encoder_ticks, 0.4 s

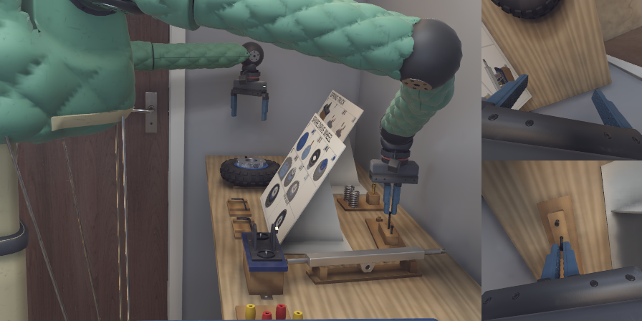R joints 75 47 -103 93 76 -66 -4, 780 -288 84, 0 0 -100, -81 59 0, 7. L joints 52 47 -51 76 63 -91 44, 887 488 181, 0 0 -100, -41 91 0, 110. Torso joints 921. Base. Camera -413 -1347 591, 55 80 -25, 83 -56 3
2896,2584,874,3110,2918,1297,2008,7,2636,2583,1473,2907,2767,1007,2543,110,921,0,0,2048

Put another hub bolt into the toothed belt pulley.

2958,2609,899,3173,2958,1223,1962,0,2636,2583,1473,2907,2766,1008,2543,110,921,0,0,2048
